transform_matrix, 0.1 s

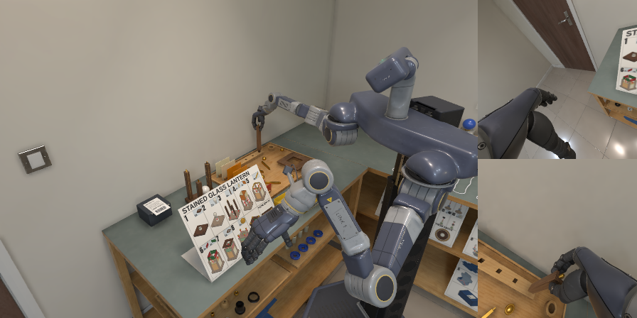R 204 -879 192, 1 0 -100, 50 -86 1, 15, tips 15 32 124, 24 63 125, 6 63 125, -9 41 58, -21 40 52. L 535 209 362, 0 0 -100, -100 0 0, 96, tips 15 12 123, 21 -106 124, 4 -106 125, -13 -107 122, -28 -104 102. Base. Camera 733 759 963, -20 -84 -49, -96 26 -4
right matrix: 0.864 0.504 0.008 0.204 0.504 -0.864 -0.004 -0.879 0.005 0.007 -1.000 0.192; gripper: 0.015; thumb: 0.015 0.032 0.124; index: 0.024 0.063 0.125; middle: 0.006 0.063 0.125; ring: -0.009 0.041 0.058; little: -0.021 0.040 0.052
left matrix: 0.000 -1.000 -0.002 0.535 -1.000 0.000 0.001 0.209 -0.001 0.002 -1.000 0.362; gripper: 0.096; thumb: 0.015 0.012 0.123; index: 0.021 -0.106 0.124; middle: 0.004 -0.106 0.125; ring: -0.013 -0.107 0.122; little: -0.028 -0.104 0.102
base: 0.000 0.000 0.000

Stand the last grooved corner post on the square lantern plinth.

right matrix: 0.846 0.534 0.007 0.211 0.534 -0.846 -0.002 -0.869 0.004 0.006 -1.000 0.224; gripper: 0.001; thumb: 0.017 0.046 0.119; index: 0.023 0.056 0.123; middle: 0.006 0.057 0.123; ring: -0.010 0.042 0.057
base: 0.000 0.000 -0.001
